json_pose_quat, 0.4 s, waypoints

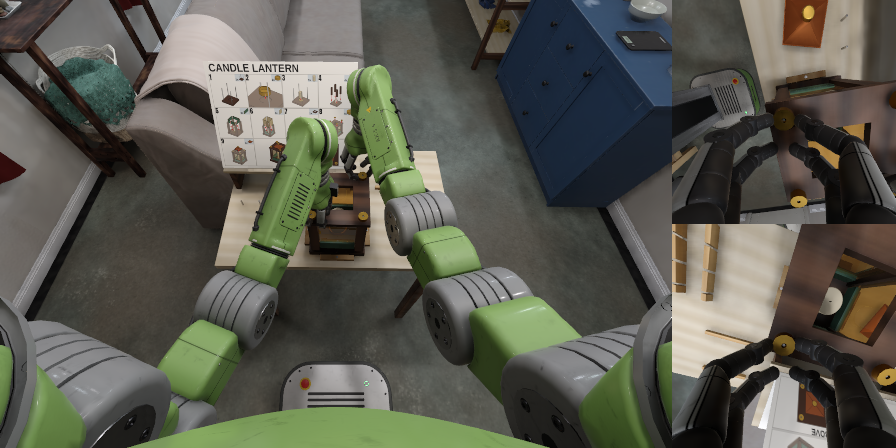R 645 -70 1010, 0 0 -100, -30 95 0, 20, tips 18 -18 147, 18 18 147, -18 13 145, -18 -13 145. L 497 42 1011, 0 0 -100, 97 -23 0, 20, tips 19 18 146, 18 -19 147, -18 -14 145, -18 14 145. Base. Camera 101 0 1649, 50 0 -87, 0 -100 0
{"right": {"position": [0.645, -0.070, 1.010], "rotation": [0.001, 0.153, -0.988, -0.001], "gripper": 0.020, "thumb": [0.018, -0.018, 0.147], "index": [0.018, 0.018, 0.147], "middle": [-0.018, 0.013, 0.145], "ring": [-0.018, -0.013, 0.145]}, "left": {"position": [0.497, 0.042, 1.011], "rotation": [0.000, 0.784, 0.621, 0.001], "gripper": 0.020, "thumb": [0.019, 0.018, 0.146], "index": [0.018, -0.019, 0.147], "middle": [-0.018, -0.014, 0.145], "ring": [-0.018, 0.014, 0.145]}, "base": [0.000, 0.000, 0.000]}

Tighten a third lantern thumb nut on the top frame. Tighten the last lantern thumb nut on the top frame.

{"right": {"position": [0.646, -0.076, 1.009], "rotation": [0.002, -0.015, -1.000, -0.001], "gripper": 0.003, "thumb": [0.018, 0.009, 0.134], "index": [0.018, -0.019, 0.127], "middle": [-0.018, -0.016, 0.129], "ring": [-0.018, 0.015, 0.129]}, "left": {"position": [0.493, 0.044, 1.010], "rotation": [-0.001, 0.858, 0.513, 0.000], "gripper": 0.003, "thumb": [0.019, -0.006, 0.134], "index": [0.018, 0.018, 0.127], "middle": [-0.018, 0.016, 0.129], "ring": [-0.018, -0.017, 0.129]}}
